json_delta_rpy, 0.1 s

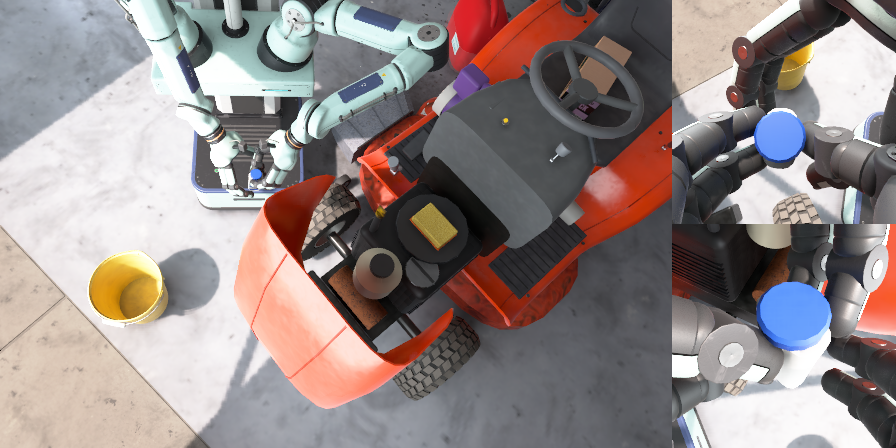R 512 61 844, 39 50 -77, 85 -52 9, 60, tips 0 -42 177, 15 40 178, -15 40 178. L 513 76 892, 17 -58 -80, -96 -28 0, 19, tips 0 19 176, 15 -22 177, -15 -22 178. Camera 1167 152 2180, -36 11 -93, 5 99 10

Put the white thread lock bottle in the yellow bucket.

{"right": {"grip": 0.36, "thumb": {"thumb_x": 0.0, "thumb_y": 3.8, "thumb_z": 0.0}, "index": {"index_x": 0.0, "index_y": -4.1, "index_z": 0.0}, "middle": {"middle_x": 0.0, "middle_y": -4.2, "middle_z": 0.0}}, "left": {"grip": 0.03}}
